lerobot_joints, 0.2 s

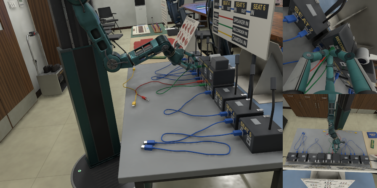R joints -66 11 100 33 -77 48, 253 508 111, 39 75 -54, 90 -16 42, 5, tips 0 -12 152, 8 5 151, -10 6 152. Torso joints 677. Base. Camera 1131 -271 508, -81 40 -43, 49 87 -10
{"j1.pos": -65.6, "j2.pos": 11.0, "j3.pos": 100.1, "j4.pos": 33.1, "j5.pos": -77.4, "j6.pos": 48.2, "grip.pos": 3, "thumb_x.pos": 0.0, "thumb_y.pos": -12.1, "thumb_z.pos": 151.9, "index_x.pos": 8.1, "index_y.pos": 4.7, "index_z.pos": 151.5, "middle_x.pos": -9.6, "middle_y.pos": 5.5, "middle_z.pos": 151.9, "t1.pos": 677.4, "forward.pos": 0.0, "left.pos": 0.0, "turn_left.pos": 0.0}

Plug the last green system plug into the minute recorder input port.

{"j1.pos": -65.6, "j2.pos": 10.9, "j3.pos": 100.1, "j4.pos": 33.1, "j5.pos": -77.4, "j6.pos": 48.2, "grip.pos": 0, "thumb_x.pos": 0.0, "thumb_y.pos": -9.8, "thumb_z.pos": 151.0, "index_x.pos": 5.4, "index_y.pos": 3.6, "index_z.pos": 150.7, "middle_x.pos": -6.1, "middle_y.pos": 3.8, "middle_z.pos": 150.9, "t1.pos": 677.3, "forward.pos": -0.1, "left.pos": 0.0, "turn_left.pos": 0.0}
